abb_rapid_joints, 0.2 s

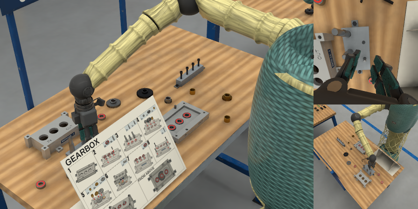R joints 97 13 61 85 100 64 6, 781 77 83, 0 0 -100, -88 48 0, 40. Torso joints 810. Base. Camera -146 1079 1242, 43 -68 -60, -85 -52 -2
MoveAbsJ [96.7,13.3,61.3,84.8,100.0,63.7,6.1], vmax, fine, tool0;
g_MoveTo 40.0;
Set_torso [810.4];
Set_base [0.0,0.0,0.0];

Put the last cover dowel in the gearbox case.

MoveAbsJ [95.6,12.9,60.7,84.1,99.4,62.8,6.1], vmax, fine, tool0;
g_MoveTo 23.0;
Set_base [-0.1,0.0,0.0];
